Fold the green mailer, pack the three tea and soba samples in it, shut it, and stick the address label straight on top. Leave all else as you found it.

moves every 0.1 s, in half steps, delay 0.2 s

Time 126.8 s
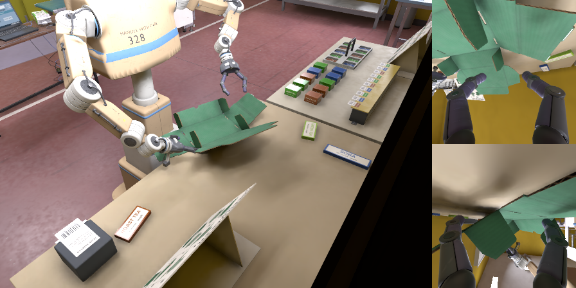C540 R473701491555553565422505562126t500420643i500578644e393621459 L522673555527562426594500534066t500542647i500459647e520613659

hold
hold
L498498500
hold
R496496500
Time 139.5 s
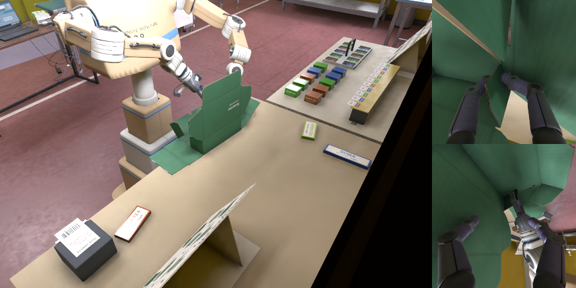C540 R492663515559579516473500596095t500444646i500555647e417585465 L517703533495593464566530569000t500501642i500489647e519620609

R416520444505474491500t500474483e381522451
R422520439505474489500t500482485 L493514509
R427520433509476487500t500490490
R433524428511478487500t500493492
R437528428511478485500
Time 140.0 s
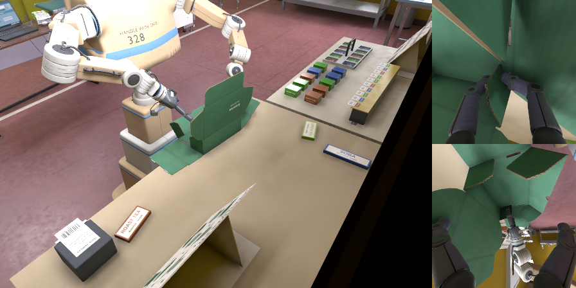C540 R470669500560573532452500588126t500401629i500600630e386592449 L517703532495593465566530569000t500502642i500489647e519620609

R448534435508478483500t500493493
R465552451504482480500t500496497
R483568467500484476500t500498499
R500584484495488472500
R509588493493492473500
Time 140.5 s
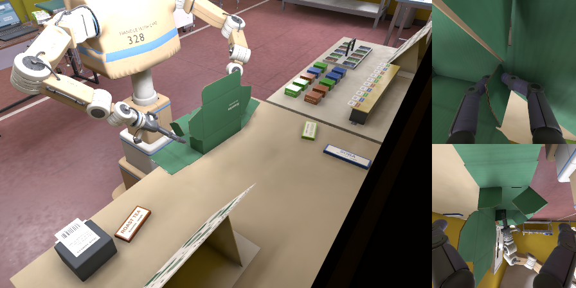C540 R455680482562560550435504576126t500399627i500600630e367602449 L516703532495593465566530569000t500502642i500489647e519620609

R508556499496496482500
hold
hold
R500498504
R500498504
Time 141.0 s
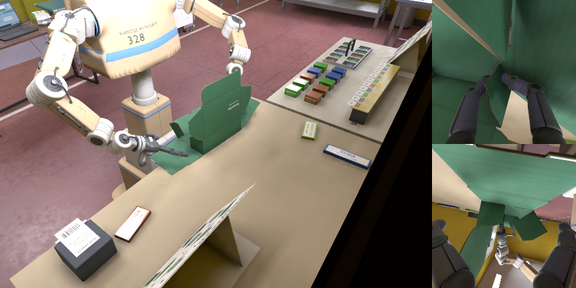C540 R456694480568551553432516571126t500398626i500600630e371613451 L516703532495593465566530569000t500502642i500489647e519620609

hold
hold
hold
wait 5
R523514528e533514505
R547532554500500502500
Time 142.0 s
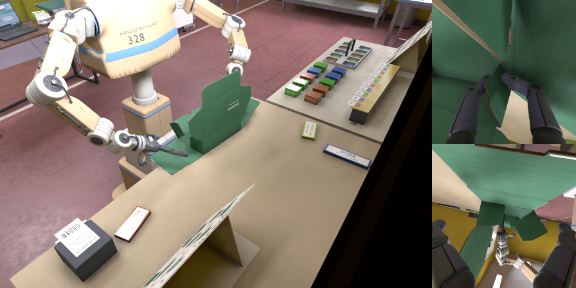C540 R456694480568551552432516572126t500398626i500600630e371613451 L516703532495593465566530569000t500502642i500489647e519620609

R556538565
R552530561500502502500
R539518547
R530506535
R525498530
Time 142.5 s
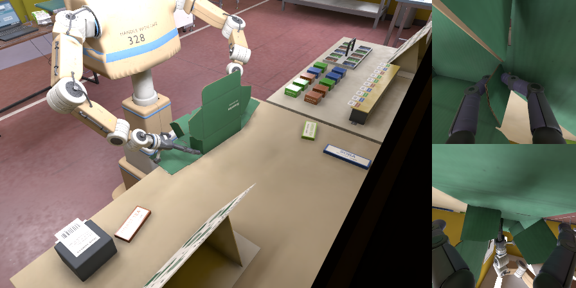C540 R468702493567551553432515572126t500398626i500600630e382620455 L516703532495593465566530569000t500502642i500489647e519620609

R523496528
R514496517
hold
R506496503i500501499
R506496503
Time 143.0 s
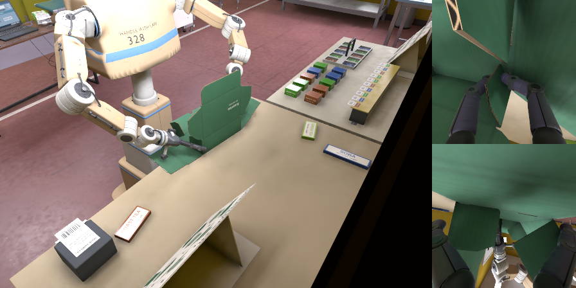C540 R473703499567552553432515572126t500398626i500602629e388623458 L516703532495593465566530569000t500502642i500490647e519620609

Rt500506505i500500501
Rt500512510i500499500
R504494502t500512510i500498502
R504492500500502502500t500512510
R506488497502502504500t500502501i500494505
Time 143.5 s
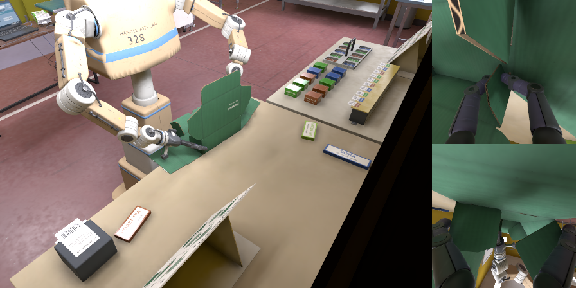C540 R473703499567552553432515571126t500406633i500604627e388623458 L516703532495593465566530569000t500502642i500489647e519620609

R506488499505502506500t500506502i500483513
R504486500507502505500t500511504i500472518
R506484497507502505500t500513505i500472517
R508486497507502505500t500511505i500474514
R508488499505504506500t500510505i500477512
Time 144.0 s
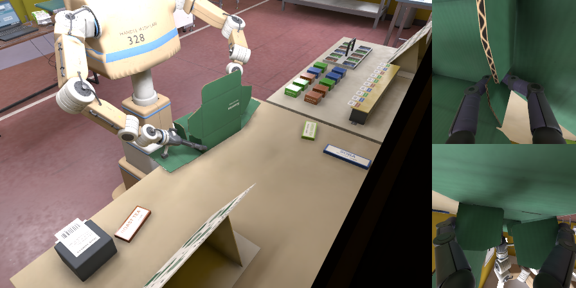C540 R474701498565553554431510572126t500415638i500597633e388622457 L516703532495593465566530569000t500502642i500490647e519620609

R508488497505504506500t500510505
Rt500511506
Rt500511505
Ri500480510
hold
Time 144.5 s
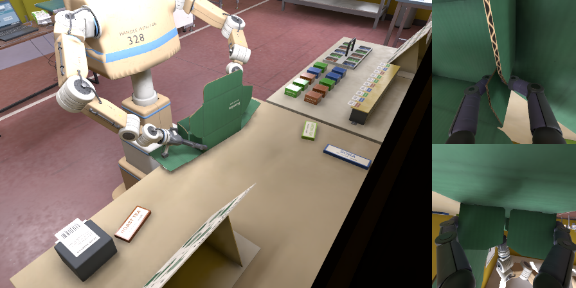C540 R474699497564553556431507572126t500418640i500592635e389620457 L516702532495593465566530569000t500502642i500489647e519620609

Lt500488494i500528485
R504498504 L493512509t500496498i500510496
R504502504 L493510509t500501500i500499500
R504504504 L493506507t500503500i500498500
R502504502 L494490505t500505501i500496500
R500502502t500512505i500478510 L496452502t500521502i500485499e512470497
L498416504t500533503i500473499
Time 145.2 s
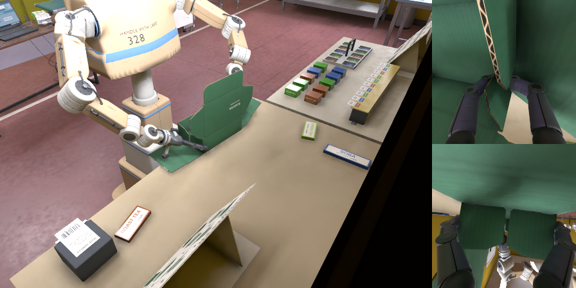C540 R475700497564553556431506572126t500418640i500593635e390621457 L516703533494594466566529569000t500504642i500487647e519621609

Rt500514506 L503404510498504498500t500529502
L508412515493508495500t500518501
L519434530483514486500
R498500500i500481509 L529452547474522476500i500498500
R498500502 L534470561467526469500
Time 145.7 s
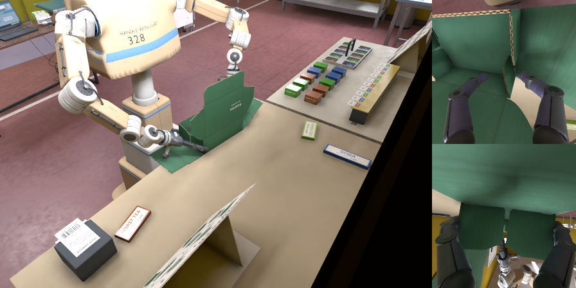C540 R475701497564553556432506573126t500417640i500591636e390621457 L517683535496593462570529565062t500539646i500460646e525610617

L539478567463528465500
L541482568462528459500
L541484566464526457500
L539484567466524455500
L538484565470522455500
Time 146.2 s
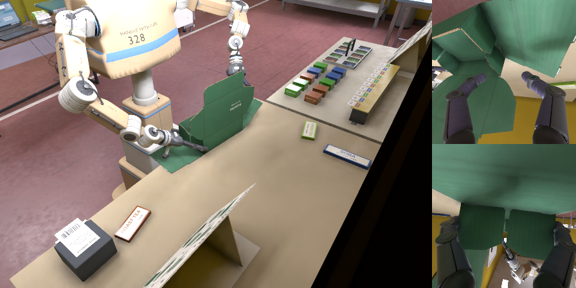C540 R475701497564553555432506573126t500417640i500591636e390621457 L527676550511576435591519538065t500541646i500459646e522612654

L526488542479512470500
L512494517491504487500
Rt500515506i500482508
hold
Rt500519508i500479509 L500500504
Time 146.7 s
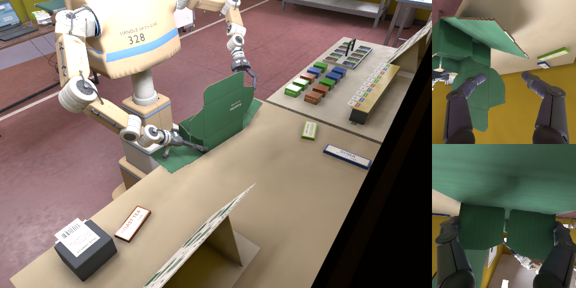C540 R475701497564553555432506573126t500417640i500591636e390621457 L534673561519559422597500524065t500541646i500459646e516610668

L521510526498494498500
L545520548498488496500
L556524559498484496500
L558526559498484498500
L549542550498488498500
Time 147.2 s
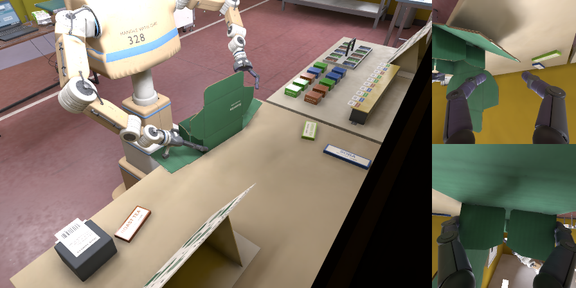C540 R475701497564553555432506573126t500418640i500592635e390621457 L541676567525558422596499529065t500541646i500459646e514610672

L533556533498494498500
L507560509e504532478
L483552488
L465524467
L452498460500498502500
